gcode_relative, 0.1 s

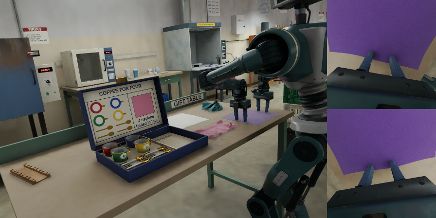R 347 -304 14, 2 6 -100, 100 -4 1, 46. L 359 -70 14, 0 -7 -100, -100 3 -1, 46. Base. Camera -377 1126 449, 75 -62 -24, -66 -75 -10

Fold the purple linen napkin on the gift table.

T2 G91 G1 X0.0 Y0.0 Z0.0 A0.0 B0.0 C0.0 S46.1
